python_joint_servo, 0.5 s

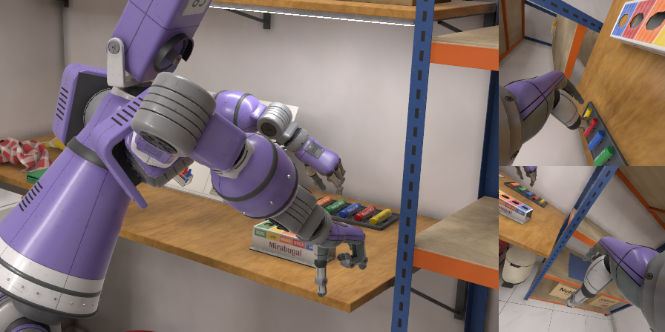R joints 60 123 -66 139 8 -6 86, 354 -352 977, 24 6 -97, 93 26 25, 61, tips 15 -5 125, 15 98 125, 6 44 74, -10 40 66. L joints 103 50 -82 103 55 -46 -14, 618 153 967, 52 25 -81, -43 90 1, 20, tips 15 -21 125, 15 -69 126, 6 -43 74, -10 -40 66. Torso joints 426. Base. Camera -376 -1534 1561, 40 88 -27, 91 -41 2
right.servo_j([1.040, 2.146, -1.149, 2.432, 0.137, -0.112, 1.496])
right.gripper.move(0.061)
right.move_thumb(0.015, -0.005, 0.125)
right.move_index(0.015, 0.098, 0.125)
right.move_middle(0.006, 0.044, 0.074)
right.move_ring(-0.010, 0.040, 0.066)
left.servo_j([1.802, 0.873, -1.437, 1.793, 0.958, -0.809, -0.246])
left.gripper.move(0.020)
left.move_thumb(0.015, -0.021, 0.125)
left.move_index(0.015, -0.069, 0.126)
left.move_middle(0.006, -0.043, 0.074)
left.move_ring(-0.010, -0.040, 0.066)
torso.move(0.426)
base.move(0.000, 0.000, 0.000)

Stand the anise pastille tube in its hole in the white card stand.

right.servo_j([1.042, 2.146, -1.150, 2.432, 0.137, -0.111, 1.496])
right.move_thumb(0.015, -0.005, 0.124)
right.move_ring(-0.010, 0.040, 0.065)
left.servo_j([1.664, 0.787, -1.430, 1.467, 0.698, -0.594, -0.242])
left.gripper.move(0.000)
left.move_thumb(0.016, -0.032, 0.123)
left.move_index(0.016, -0.060, 0.123)
left.move_middle(0.006, -0.044, 0.072)
left.move_ring(-0.010, -0.040, 0.064)
